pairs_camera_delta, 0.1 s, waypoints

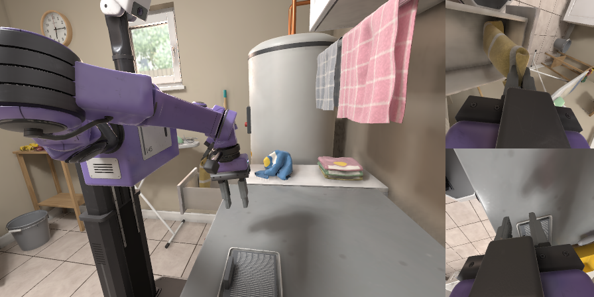R 37 140 532, 20 96 21, 95 -13 -27, 36. L -88 56 1014, -54 77 35, -81 -59 3, 11. Base. Camera 1222, -6 -97 -25

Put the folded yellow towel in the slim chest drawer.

R: position x=-1 y=+0 z=+0 rotation rx=+0.0 ry=+0.1 rz=+0.1 | L: position x=+21 y=+29 z=+2 rotation rx=-1.4 ry=+1.5 rz=-5.4 grip=-3 | base forward=+0 left=+0 turn_left=+0.0
